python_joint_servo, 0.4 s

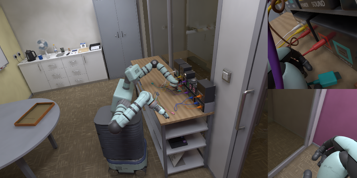R joints 151 122 -96 131 -140 112 -110, 472 -403 242, 46 24 -85, 47 -88 0, 13, tips 14 21 90, 14 57 91, 5 37 62. L joints 133 58 -130 97 -126 98 -44, 619 316 12, 31 8 -95, 18 -98 -3, 20, tips 14 -16 91, 14 -60 92, 5 -37 64. Torso joints 97. Base. Camera 451 -1340 1013, -17 86 -49, 98 11 -13
right.servo_j([2.630, 2.130, -1.672, 2.290, -2.444, 1.953, -1.915])
right.gripper.move(0.013)
right.move_thumb(0.014, 0.021, 0.090)
right.move_index(0.014, 0.057, 0.091)
right.move_middle(0.005, 0.037, 0.062)
left.servo_j([2.320, 1.010, -2.262, 1.688, -2.194, 1.714, -0.767])
left.gripper.move(0.020)
left.move_thumb(0.014, -0.016, 0.091)
left.move_index(0.014, -0.060, 0.092)
left.move_middle(0.005, -0.037, 0.064)
torso.move(0.097)
base.move(0.000, 0.000, 0.000)

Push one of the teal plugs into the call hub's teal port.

right.move_thumb(0.014, 0.022, 0.090)
right.move_index(0.014, 0.058, 0.091)
left.servo_j([2.410, 1.046, -2.278, 1.757, -2.204, 1.759, -0.769])
left.gripper.move(0.016)
left.move_thumb(0.014, -0.019, 0.091)
left.move_index(0.014, -0.059, 0.092)
left.move_middle(0.005, -0.036, 0.062)
